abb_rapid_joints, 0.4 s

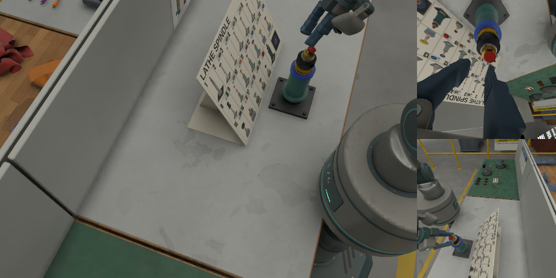R joints 82 31 121 40 48 -124, 205 -393 295, 45 24 -86, -20 96 17, 33. Torso joints 344. Base. Camera 488 360 1116, 0 -46 -89, -100 -2 1
MoveAbsJ [82.1,30.6,120.7,40.0,48.0,-123.9], vmax, fine, tool0;
g_MoveTo 32.6;
Set_torso [344.2];
Set_base [0.0,0.0,0.0];

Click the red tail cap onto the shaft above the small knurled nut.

MoveAbsJ [83.3,31.3,120.5,40.4,49.8,-127.7], vmax, fine, tool0;
Set_base [0.1,-0.1,0.0];
